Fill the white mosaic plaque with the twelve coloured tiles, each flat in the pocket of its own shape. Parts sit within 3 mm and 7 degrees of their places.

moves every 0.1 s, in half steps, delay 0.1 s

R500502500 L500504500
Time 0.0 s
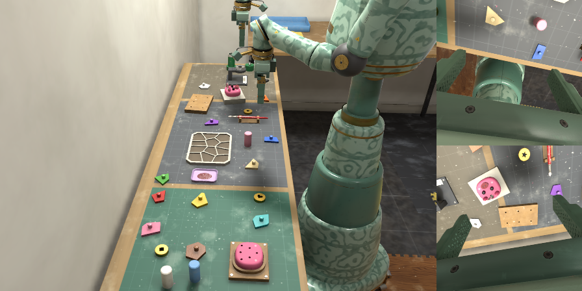C533 R522636654501600500494500400110e587561675 L533648552500600500506500600110e586599503

L498504500500502500500
L494510499502512500500e485496489
L483522496504528499500e462490468
L471534482504544499500e438480445
L460546454503552495500e420466422
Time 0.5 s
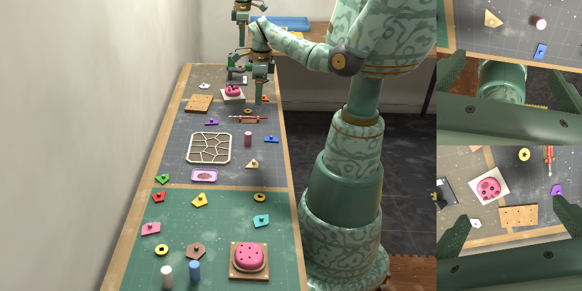C533 R522636654501600500494500400110e587561675 L531650552501600501520499598110e579597497

L447554412503552493500e409448402
L428552369500546492500e409432390
L414538331501532494500e416418386
L405518311500518500500e433410388
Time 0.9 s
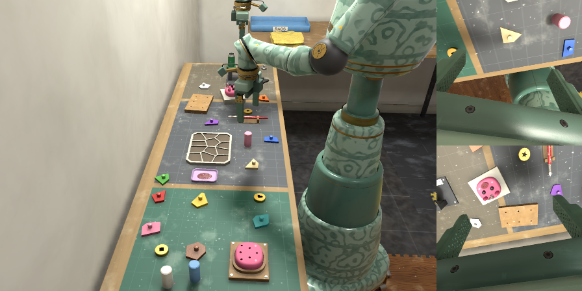C533 R522636654501600500494500400110e587561675 L519660531505600500552497585110e561585476

L405498311501506506500e452410400
L417486330500500508500e468422417
L440482374500498508500e482442441
L468488432499498506500e492466465
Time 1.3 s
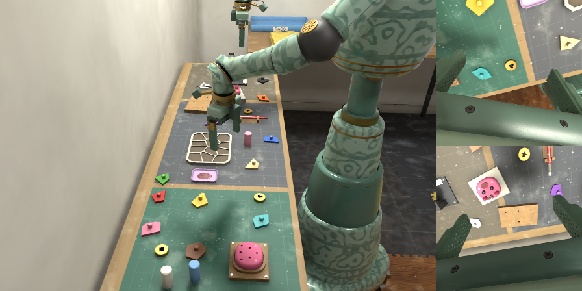C533 R522636654501600500494500400110e587561675 L501660494502600500556499583110e554570460

L488496476
hold
hold
hold
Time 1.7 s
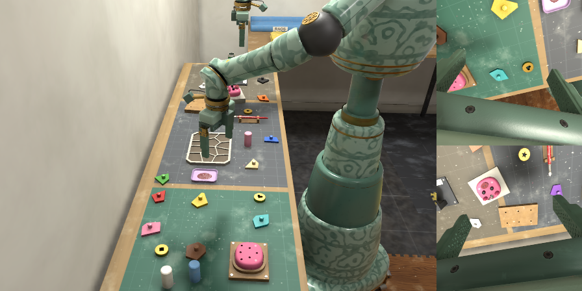C533 R522636654501600500494500400110e587561675 L498658489500600500555500583110e553568459

hold
hold
L498504500
hold
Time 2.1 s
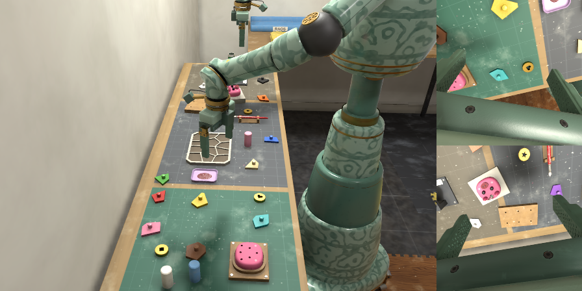C533 R522636654501600500494500400110e587561675 L498658489500600500555500583110e553569459

L500504500
hold
hold
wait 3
Re501498506 Le497496488
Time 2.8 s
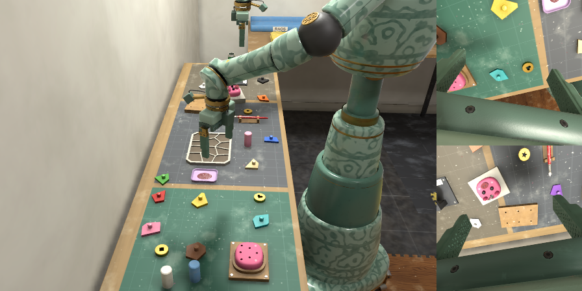C533 R522636654501600500494500400110e587561675 L498659489500600500555500583110e553569459

hold
Re502502508 Le498502484
R500500500
Re502504510 L500502500e500504482
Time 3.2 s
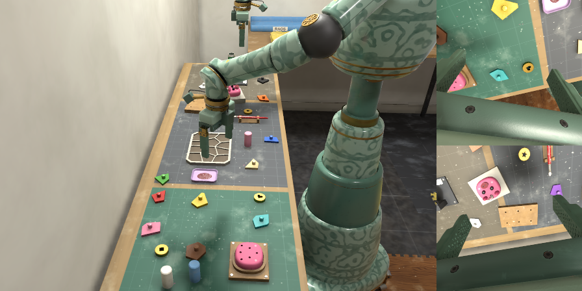C533 R522636654501600500494500400110e588562676 L498659489500600500555500583110e553570458

Re502504510 Le497504480
R502502500e502508510 Le499508480
Re502506510 Le498506482
Re502508510 Le497506480
